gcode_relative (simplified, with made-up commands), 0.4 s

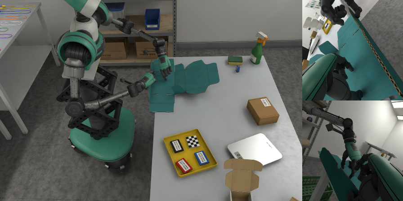R 401 -67 820, 21 59 -78, 53 60 60, 35, tips 11 12 110, 15 81 111, 6 43 74, -10 40 66, -21 39 60. L 493 45 768, 23 2 -97, -9 100 0, 33, tips 15 -14 125, 16 -80 125, 6 -43 75, -10 -40 66, -21 -39 59. Base. Camera 534 -1371 1917, -8 71 -70, 100 5 -6

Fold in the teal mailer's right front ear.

T1 G91 G1 X-45.9 Y-72.0 Z-4.1 A-3.0 B2.8 C2.4 S65.9
T1 M100 (thumb) 4.3 -16.0 7.5
T1 M100 (index) -0.1 18.0 6.9
T2 G91 G1 X0.0 Y0.0 Z0.0 A0.0 B0.0 C0.0 S30.6
